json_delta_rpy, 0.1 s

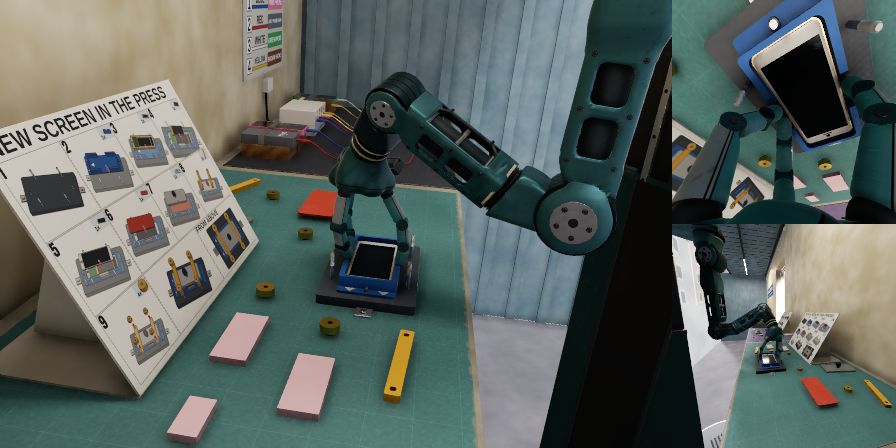R 278 -232 44, 9 4 -100, -2 100 4, 48, tips 0 -11 153, 66 38 154, -9 5 153. Base. Camera 599 518 408, -34 -87 -37, -94 34 5

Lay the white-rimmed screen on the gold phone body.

{"arm": {"position": {"x": -8.9, "y": 4.9, "z": 4.2}, "rotation": {"roll": -0.5, "pitch": 1.3, "yaw": 0.0}, "grip": 0.35, "thumb": {"thumb_x": 0.0, "thumb_y": 1.5, "thumb_z": -0.4}, "index": {"index_x": 1.2, "index_y": 0.1, "index_z": -0.8}}}
